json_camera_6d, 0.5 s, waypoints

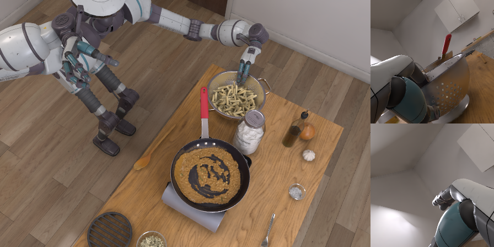R -259 -161 1079, 83 54 -12, -43 49 -76, 119, tips 21 -14 152, 30 130 154, 6 130 155. L 277 -221 1766, -22 91 36, 23 -32 92, 6, tips 22 -43 153, 30 -69 155, 6 -69 155. Camera 1479, 4 -51 -86
{"right": {"position": [-0.259, -0.161, 1.079], "rotation": [0.349, -0.687, -0.637, -0.427, 0.489, -0.761], "gripper": 0.119, "thumb": [0.021, -0.014, 0.152], "index": [0.030, 0.130, 0.154], "middle": [0.006, 0.130, 0.155]}, "left": {"position": [0.277, -0.221, 1.766], "rotation": [-0.949, -0.284, 0.135, 0.226, -0.316, 0.921], "gripper": 0.006, "thumb": [0.022, -0.043, 0.153], "index": [0.030, -0.069, 0.155], "middle": [0.006, -0.069, 0.155]}}

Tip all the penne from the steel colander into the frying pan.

{"right": {"position": [-0.259, -0.161, 1.079], "rotation": [0.349, -0.687, -0.637, -0.427, 0.488, -0.761], "gripper": 0.119, "thumb": [0.021, -0.014, 0.152], "index": [0.030, 0.130, 0.154], "middle": [0.006, 0.130, 0.155]}, "left": {"position": [0.278, -0.222, 1.767], "rotation": [-0.949, -0.287, 0.127, 0.221, -0.323, 0.920], "gripper": 0.000, "thumb": [0.028, -0.080, 0.137], "index": [0.030, -0.052, 0.147], "middle": [0.007, -0.054, 0.147]}}
